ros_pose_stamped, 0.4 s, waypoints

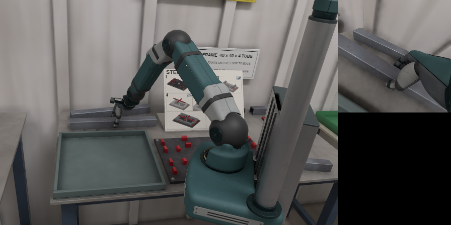R 567 -402 872, 23 16 -96, 47 -88 -3, 34, tips 15 21 124, 21 70 126, 4 71 126. Base. Camera 104 852 1606, 15 -88 -44, -97 -22 11
pose: {position: {x: 0.5672, y: -0.4025, z: 0.8717}, orientation: {x: -0.961, y: -0.240, z: -0.130, w: 0.048}}
gripper: {position: 0.0341}
thumb: {thumb_x: 0.0149, thumb_y: 0.0212, thumb_z: 0.1243}
index: {index_x: 0.0210, index_y: 0.0701, index_z: 0.1256}
middle: {middle_x: 0.0038, middle_y: 0.0706, middle_z: 0.1255}
base: {forward: 0.0000, left: 0.0000, turn_left: 0.000}

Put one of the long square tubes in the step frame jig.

pose: {position: {x: 0.5634, y: -0.3944, z: 0.8777}, orientation: {x: -0.961, y: -0.233, z: -0.068, w: 0.133}}
gripper: {position: 0.0193}
thumb: {thumb_x: 0.0180, thumb_y: 0.0503, thumb_z: 0.1154}
index: {index_x: 0.0203, index_y: 0.0492, index_z: 0.1196}
middle: {middle_x: 0.0040, middle_y: 0.0576, middle_z: 0.1215}
